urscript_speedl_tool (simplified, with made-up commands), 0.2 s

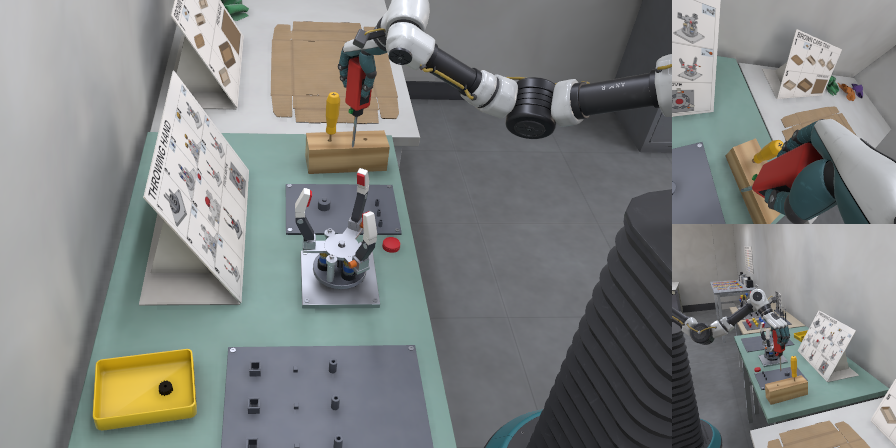R 86 756 1308, 0 100 0, -66 0 75, 36, tips 16 21 124, 20 72 126, 3 72 125, -12 71 122, -28 68 109. Base. Camera 1013, 4 66 75, 100 -6 0

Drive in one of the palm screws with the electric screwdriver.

speedl(in_tool([0.211, -0.092, -0.023, 0.03, 0.03, -0.23]), a=5)
rq_move(199)
set_thumb([-0.007, 0.000, 0.000])
set_index([0.000, 0.000, 0.000])
set_middle([0.002, -0.005, -0.001])
set_ring([0.000, 0.000, 0.000])
set_little([0.000, 0.000, 0.000])
set_base([0.000, 0.000, 0.00])
